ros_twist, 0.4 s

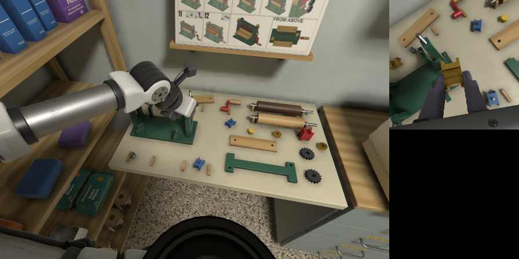R 656 114 196, 55 -19 -82, -35 -94 -2, 25. Base. Head 10 50. Camera 246 14 605, 64 12 -76, 18 -98 0

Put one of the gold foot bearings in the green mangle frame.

twist: {linear: {x: 0.114, y: 0.019, z: 0.037}, angular: {x: -0.05, y: -0.14, z: 0.68}}
gripper: {position: 0.000}
cmd_vel: {linear: {x: 0.000, y: 0.000}, angular: {z: 0.000}}
head: {pan: 0.00, tilt: 0.00}
